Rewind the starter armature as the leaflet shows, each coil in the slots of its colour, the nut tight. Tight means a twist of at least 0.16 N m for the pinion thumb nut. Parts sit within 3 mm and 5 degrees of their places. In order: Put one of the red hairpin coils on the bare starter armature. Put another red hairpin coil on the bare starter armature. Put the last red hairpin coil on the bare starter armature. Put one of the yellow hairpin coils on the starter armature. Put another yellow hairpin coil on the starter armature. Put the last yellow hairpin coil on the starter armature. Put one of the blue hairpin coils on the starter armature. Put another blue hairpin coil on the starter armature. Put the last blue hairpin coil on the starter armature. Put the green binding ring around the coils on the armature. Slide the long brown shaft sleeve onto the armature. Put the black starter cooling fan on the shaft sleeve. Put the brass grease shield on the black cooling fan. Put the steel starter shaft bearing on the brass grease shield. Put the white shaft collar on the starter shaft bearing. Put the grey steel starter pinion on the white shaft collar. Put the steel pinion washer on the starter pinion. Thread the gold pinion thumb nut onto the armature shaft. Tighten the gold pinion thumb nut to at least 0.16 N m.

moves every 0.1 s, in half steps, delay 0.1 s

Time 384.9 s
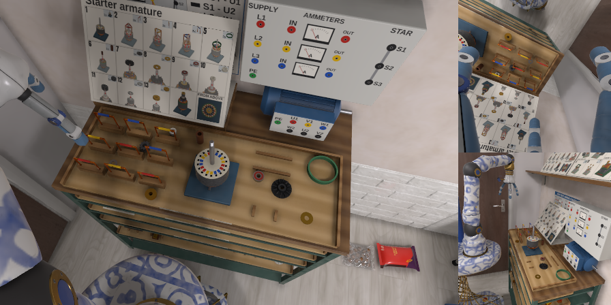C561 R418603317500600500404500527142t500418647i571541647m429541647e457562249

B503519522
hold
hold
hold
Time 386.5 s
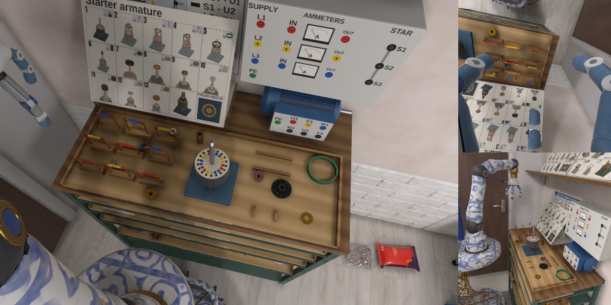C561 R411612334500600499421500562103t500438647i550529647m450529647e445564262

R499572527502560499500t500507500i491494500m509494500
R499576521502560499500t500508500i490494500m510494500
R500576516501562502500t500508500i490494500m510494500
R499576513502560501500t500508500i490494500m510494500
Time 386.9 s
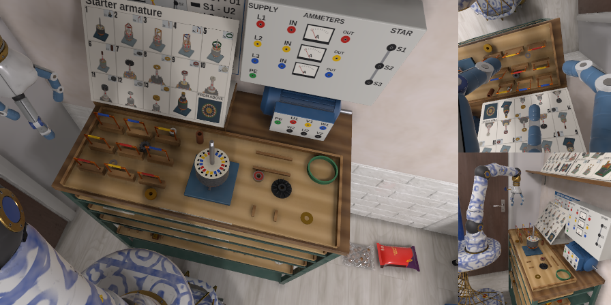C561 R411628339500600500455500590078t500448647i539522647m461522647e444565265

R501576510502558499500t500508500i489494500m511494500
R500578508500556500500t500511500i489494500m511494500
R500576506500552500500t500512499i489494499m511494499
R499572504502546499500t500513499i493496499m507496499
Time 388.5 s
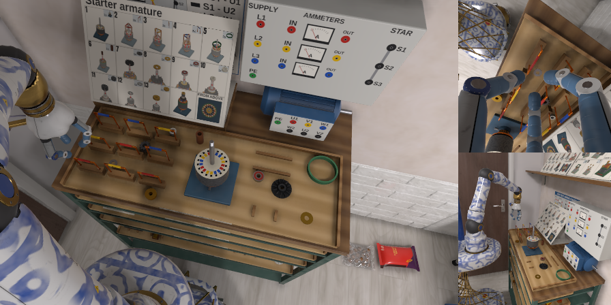C561 R411661341500600500522500597029t500477647i519511646m481511646e439568271

R501534504
R503546505t500501500
R503564505t500504498i496498498m504498498
R503576503t500503500i499499500m501499500e478516525
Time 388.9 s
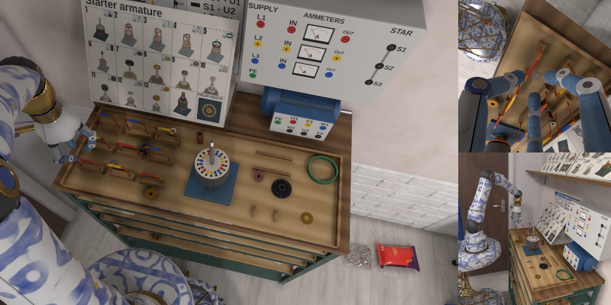C561 R411671342500600499522501597027t500479646i519511646m481511646e436570275

R501558502t500504501i497498501m503498501
R500532500502500501500t500503501i498499501m502499501
R500510500t500503500i496498500m504498500
Rt500504498i496498498m504498498
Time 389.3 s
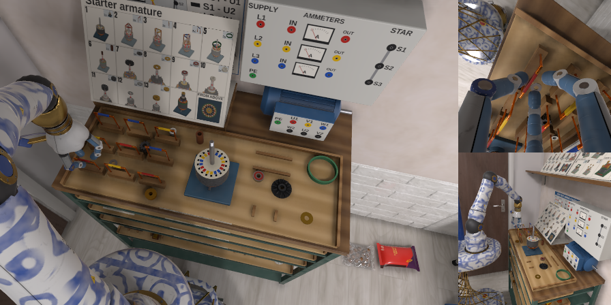C561 R411679343500600500522500597020t500483647i516509647m484509646e434572278

Rt500509496i490494495m510494495
Rt500503500i497498500m503498500
R502500499t500501502m501500502
Rt500498500i502501501m498501501
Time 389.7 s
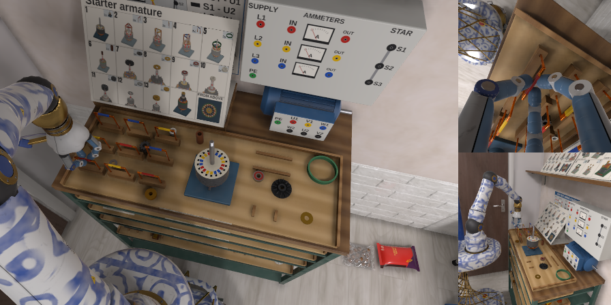C561 R411679343500600500522500597010t500487647i511507646m489507646e434572278

Rt500507497i492495496m508495496
Rt500513493i485491491m515491490
Rt500514493i484490490m516490490
Ri488492492m512492492
R500494500t500513493i489492493m511492493
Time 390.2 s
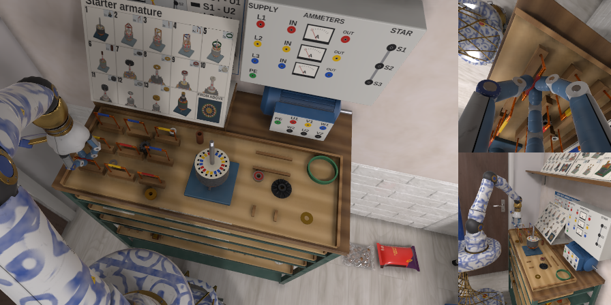C561 R411679343500600500522500597001t500490645i506505643m494505643e434572278

R500488500m510492493
R500484500
R500482500
R500486500
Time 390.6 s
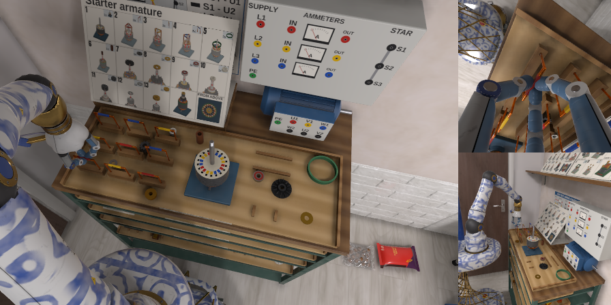C561 R411677343500600500522500597001t500490645i506505644m494505643e435571277

Ri490491492m510491492
hold
hold
R500480500
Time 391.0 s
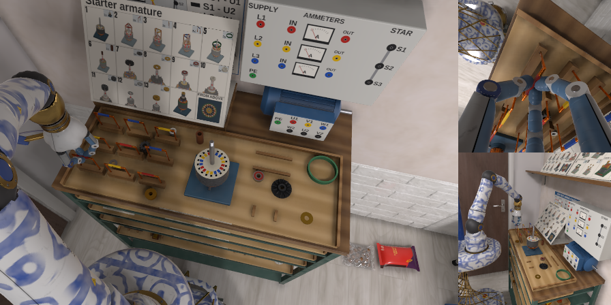C561 R411676343500600500522500597001t500490645i506505643m494505643e435571277

R502456499i491490493m509490493
R507432496500498500500
R518422491t500512494i488492492m512492492
R550428478498494499500
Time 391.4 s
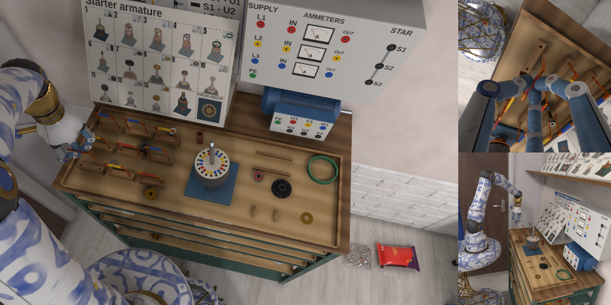C561 R413663342499600501521500598001t500489645i506504643m494504643e439568271

R583442463498492499500
R605454458498488499500
R611462458498488499500
R614470461498486499500
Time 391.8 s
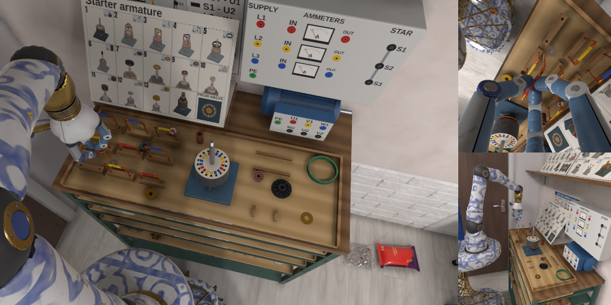C561 R435652333500600500513500599001t500490645i506504643m494504643e450563259

R617474465496484499500
R618478468496484499500
R619480474496484499500
R620484478498484499500
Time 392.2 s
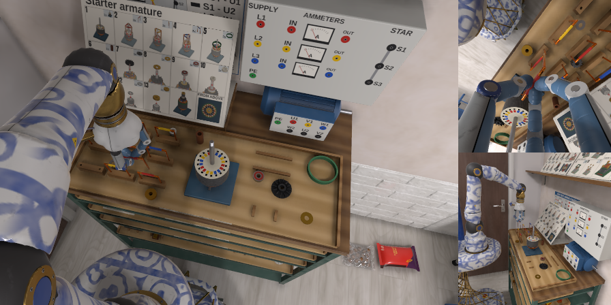C561 R457648327499600498503502600001t500490645i506504643m494504643e457561250

R622486484498484499500
R622490492498486499500
R620496501498488499500
R613506511497488497500
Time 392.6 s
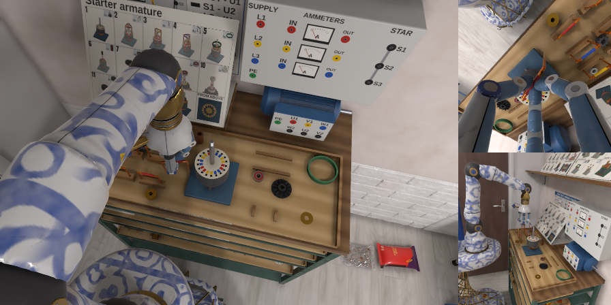C561 R482646324499600497493503600001t500490645i506504643m494504643e459562251

R595514522497490497500
R564522529
R532524527499498498500
R510516516
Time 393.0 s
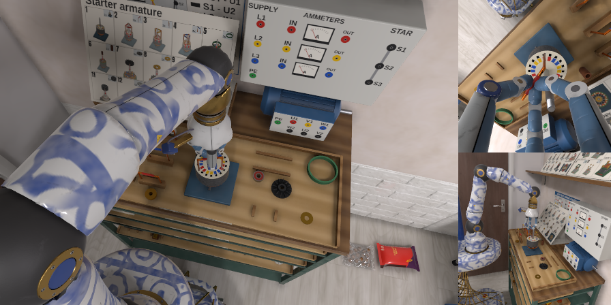C561 R496650329500600495488505599001t500490645i506504643m494504643e459564263

hold
R501500502
hold
hold
hold
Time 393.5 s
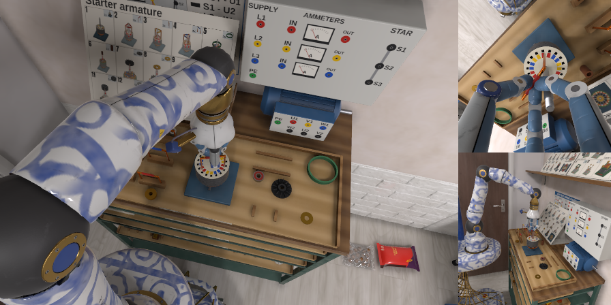C561 R496650330501600495488505599001t500490645i506504643m494504643e459564264

hold
R498498501
hold
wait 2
R501502502496498501500
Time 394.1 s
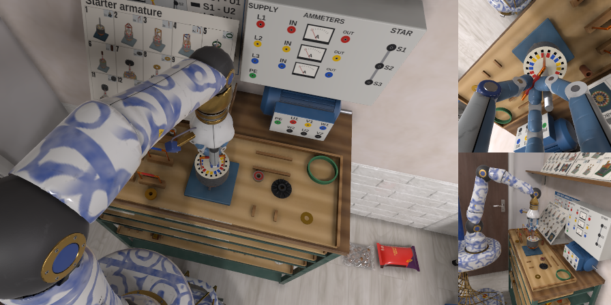C561 R496650330501600495488505599001t500490645i506504643m494504643e459564264

R501506504486498504500e490512540
R501510504484500502500
R501512502490500501500
R501512498
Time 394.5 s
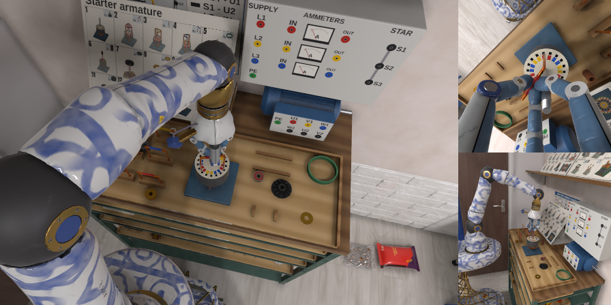C561 R496652330499599487487513598001t500490645i506504643m494504643e457566271

R502512499
R501510502
R500508500
R499506498
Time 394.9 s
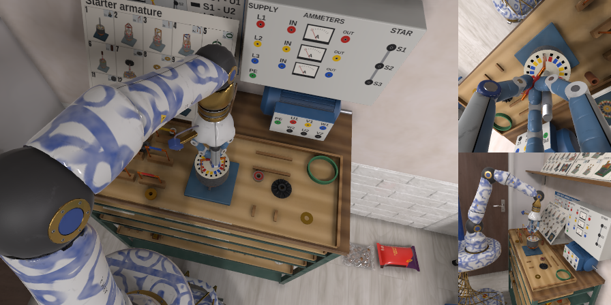C561 R496654330499599487487513598001t500490645i506504643m494504643e457566272

hold
hold
hold
R500514500
R500528500
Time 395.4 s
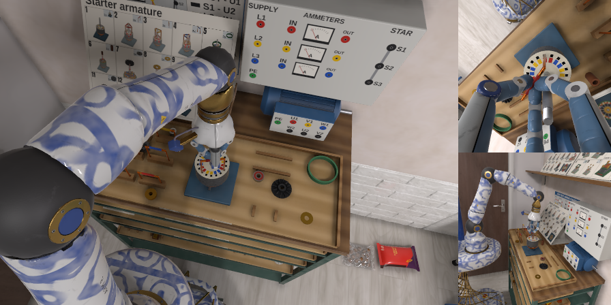C561 R496656330499599487487513598001t500490645i506504643m494504643e457566272

R500538500504500501500
R500538500509500502500
R500534500
R500528500
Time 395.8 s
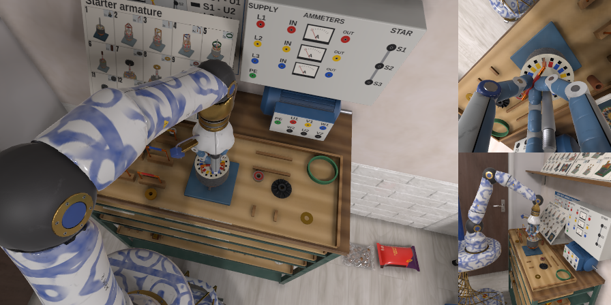C561 R496663330499600491487509599001t500490645i506504643m494504643e458567274

R500518500
R500510500t500510495i491494494m509494494
Rt500503498i497498498m503498498
Rt500499500i501500500m499500500
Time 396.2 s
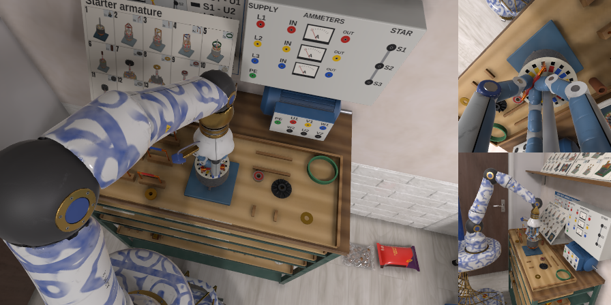C561 R496666330499600491487509599001t500489646i506504644m494504643e458567275

Rt500499500i501501500m499501500
Rt500499500i501501500m499501500
Rt500498500i502501500m498501500
Rm499500500
hold
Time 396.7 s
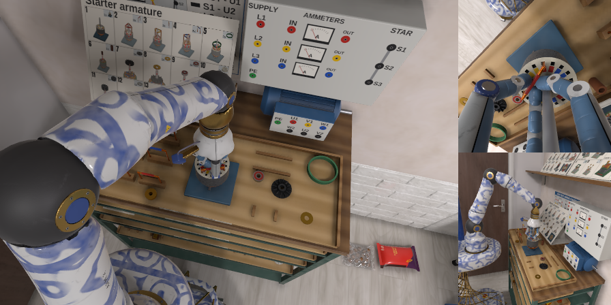C561 R496666330499600491487509599007t500486646i508506644m492506644e458567274

Rt500499500i503501501m497501501
Rt500498500i504502502m496502502
Ri504502502m495502502
Ri503501502
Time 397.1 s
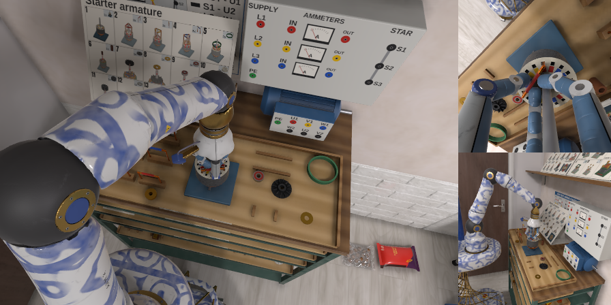C561 R496666330499600491487509599013t500484646i512508646m488507645e458567274

Ri502501501
Rt500499501m498501501
R500498500t500496501i504502500m496502501
R500482500t500494500i506503500m494503500
R499458496500502500500t500495500m495503500
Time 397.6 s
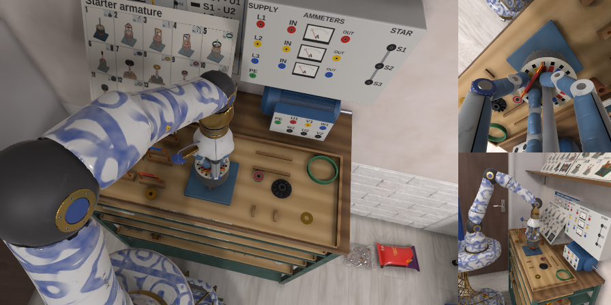C561 R496665330499600491487509599023t500480647i516510646m484509646e458567274

R495430481502508499500
R486414464503514497500
R455428456505522497500
R423458461505526497500
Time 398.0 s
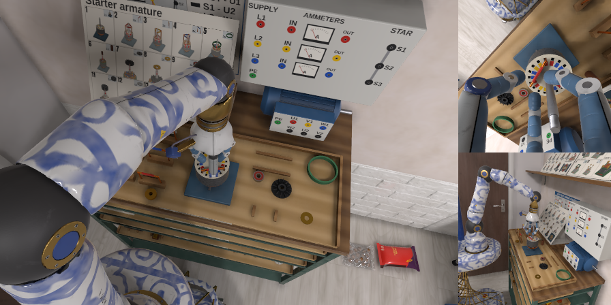C561 R494651326499600494494506600029t500478647i519511647m481511646e459563258

R399498479506530498500
R392532500506530500500
R393556518504526501500
R398564529504520501500
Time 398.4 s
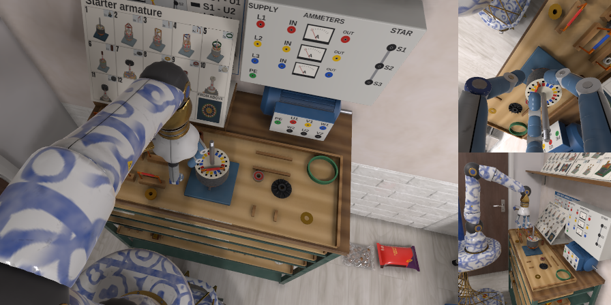C561 R473652323500600499515501599029t500477647i520511647m480511646e458562250

R412566536502512501500
R427562536
R450552528
R470538518
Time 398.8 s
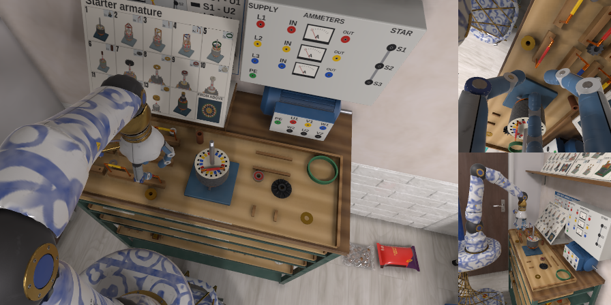C561 R456665330500600499522501597029t500477647i520511647m480511646e453563261

R488522509
hold
hold
hold
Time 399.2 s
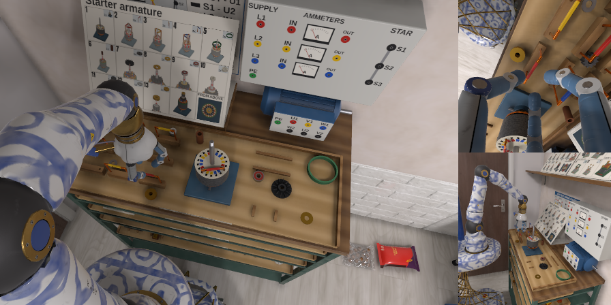C561 R454669332500600500522500598029t500477647i520511647m480511646e451564263

R501514502
R501530502t500501500i499499500m501499500
R501538502t500504499i496498499m504498499
R501536502t500502500i498499500m501499500
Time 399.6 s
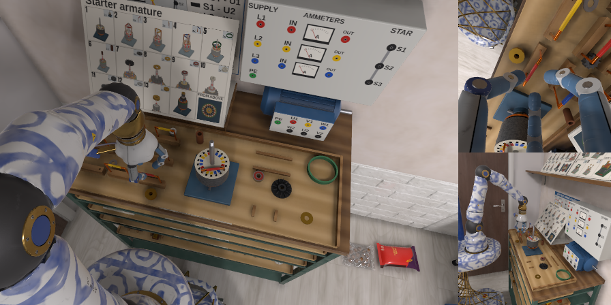C561 R454673333500600500522500598028t500478647i519511646m481511646e450565266

R501530502t500505500i496498500m503498500
R502522499m503498501
R501510498i497498500
R500502500t500505498i494496497m506497497
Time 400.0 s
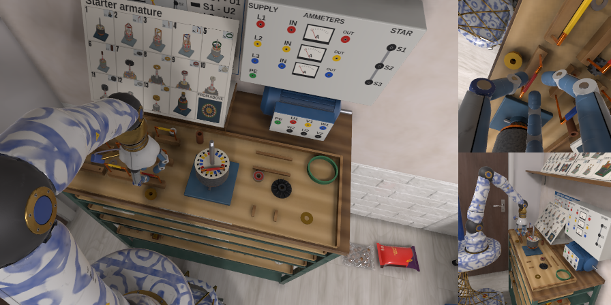C561 R454679333500600500522500598019t500483647i515509646m484509647e449566269

Rt500501500i499499500m501499500
Rt500502501i499500501m502499501
Rt500503501i499499501m502499501
Rt500504500i497498500m504498500
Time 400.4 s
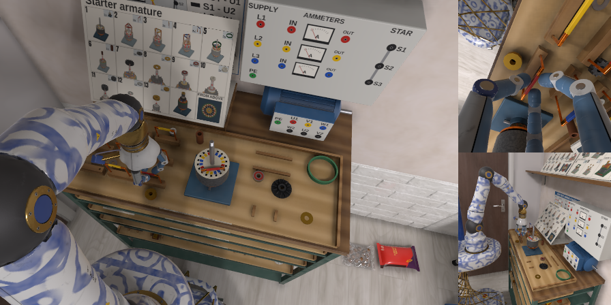C561 R454679333500600500522500598014t500486647i513508646m487508647e449566269

Rt500505500i496498500m505497500
Rt500501500i496498500m504497500
Ri496497500m505497500
Rt500500499i495497500m501499499
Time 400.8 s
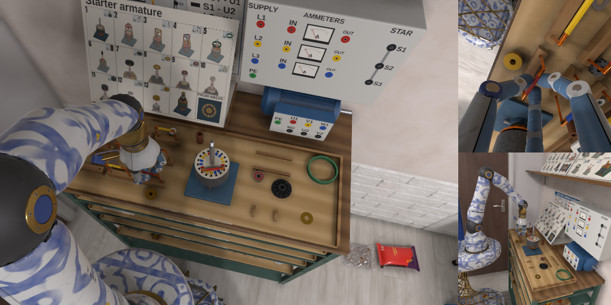C561 R454679333500600500522500598006t500488647i509506647m491505648e449566269

Ri495497500
Rt500504498i497498498m504497497
Rt500510495i491494493m512492493
Rt500515492i485490488m518489488
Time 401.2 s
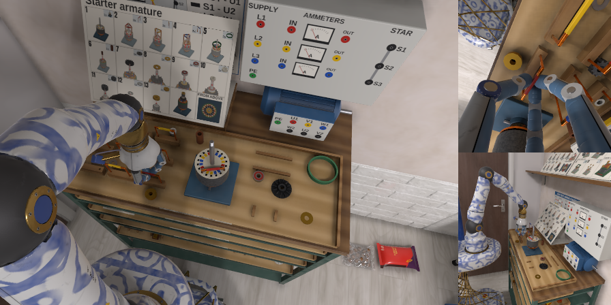C561 R454679333500600500522500598003t500488647i506505647m492505646e449566269

Rt500516491i483489487m519488487
hold
R500496500t500515492
R500490500
R500484500
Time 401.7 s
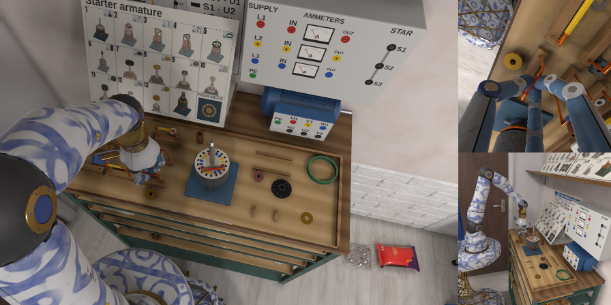C561 R454679333500600500522500598000t500489646i506504646m495504646e450566269

R500480500
R502486499
hold
hold
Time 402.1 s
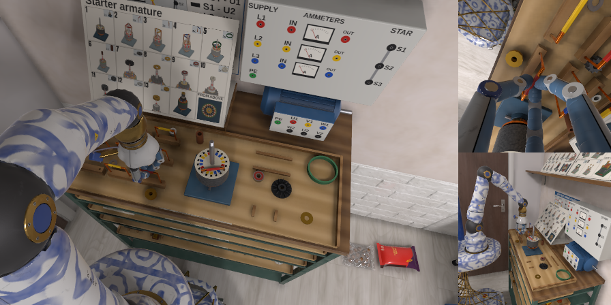C561 R454676333500600500522500598000t500489646i506504646m495504646e450565267

hold
R500478500
R500454500500498500500
R503432503500490500500
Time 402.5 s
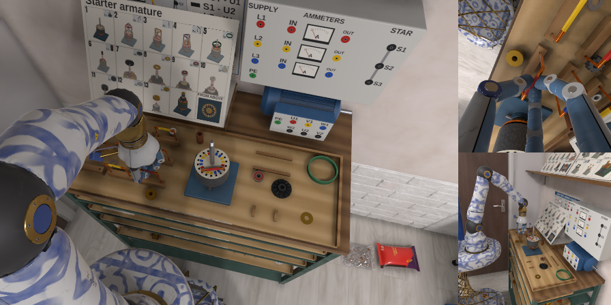C561 R454673333500600500522500598000t500489646i506504646m495504646e451564264

R506424509499478498500
R521428525499450498500
R535436538499422498500
R544448542499404498500
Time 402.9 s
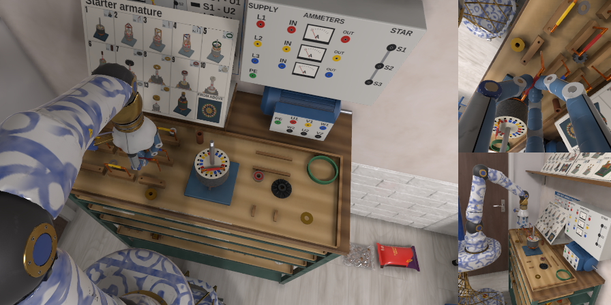C561 R457658336500600501496499600000t500489646i506504646m495504646e453563262

R546454540501398498500
R546460533501398498500
R548462531501398496500
R550464526499398496500
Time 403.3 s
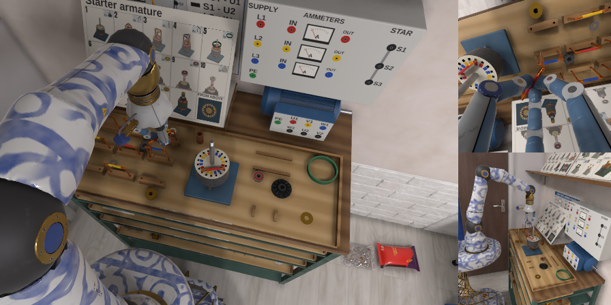C561 R467648344501600502431500572000t500489646i506504646m495504646e455564265

R551466521499398496500e503506518
R557468518500398494500
R560468515500396494500
R570468508498398494500
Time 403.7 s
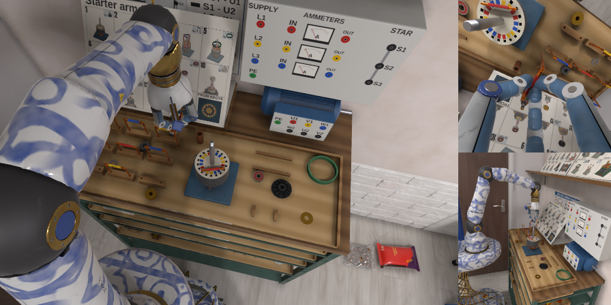C561 R478641348503600503400503506000t500489646i506504646m495504646e457565269

R575472501498402494500
R579484485499420496500
R575502472499444496500
R556534460499470498500
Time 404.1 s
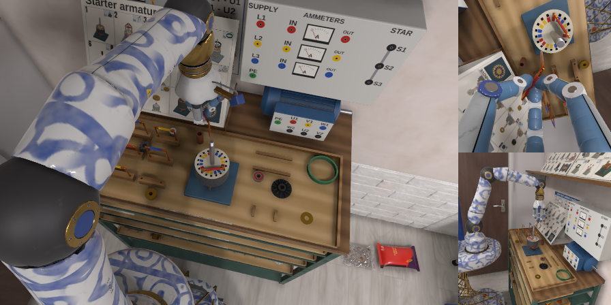C561 R494637347504600504416506446000t500489646i506504646m495504646e461566269

R534560456
R511560464
R499546480
R494526491
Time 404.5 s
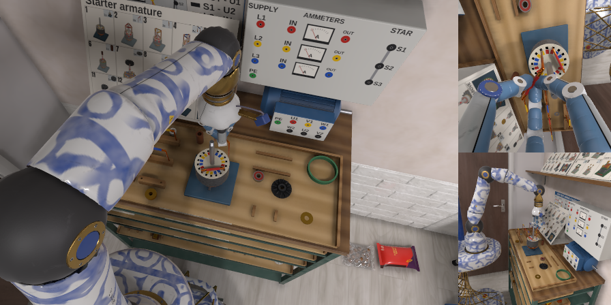C561 R500648339504600504421506439000t500489646i506504646m495504646e462565266

hold
hold
hold
R500502500
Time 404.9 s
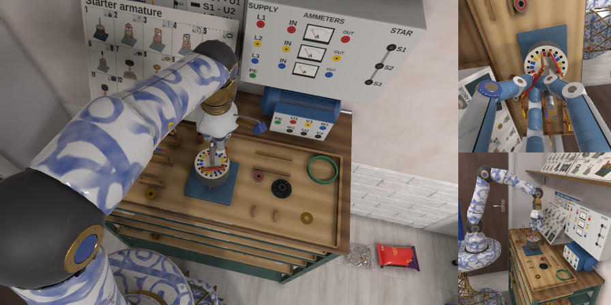C561 R499650338505600504421506439000t500489646i506504646m495504646e462565266

R499506498499502502500
R499508496499504504500
R499510496499504502500
R499510498
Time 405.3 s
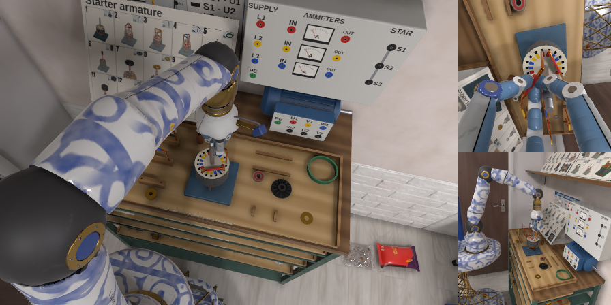C561 R499651338503600503419504441000t500489646i506504646m495504646e462565266

R500510500
R500510500
R500510500
R500508500
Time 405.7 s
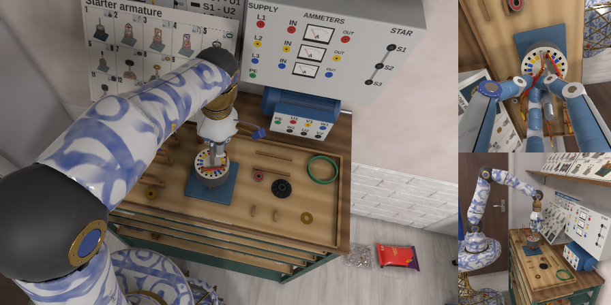C561 R499654338503600503419504441000t500489646i506504646m495504646e462565267

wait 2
R500500500
hold
R500502500
R500514500
R500528500
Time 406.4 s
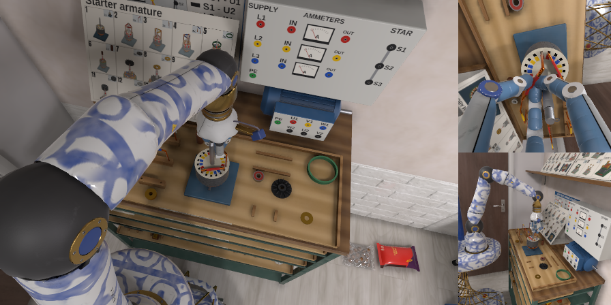C561 R499655338503600503419504441000t500489646i506504646m495504646e462565268

R500538500499500504500
R500538500496500507500
R502534499
R500528500
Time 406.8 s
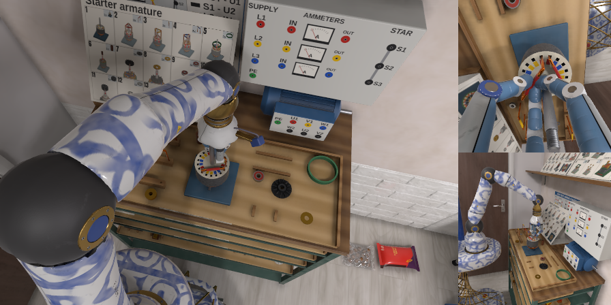C561 R499663338500600501419500441000t500489646i506504646m495504646e463567272

R499518498
R500510500t500512494i487492491m514492491
R500504500t500504498i495497497m505497497
Rt500499500i501500500m499500500
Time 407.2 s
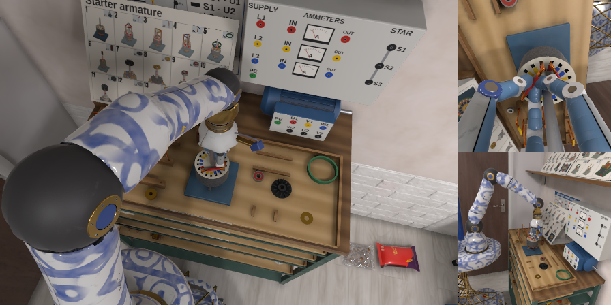C561 R499666338500600501419500441000t500489646i506504646m495504646e464567273

R500500500t500499500i501501500m499500500
Rt500499500i501501500m499501500
Rt500498499i502501499m498501499
Rt500495499i506503499m494503499
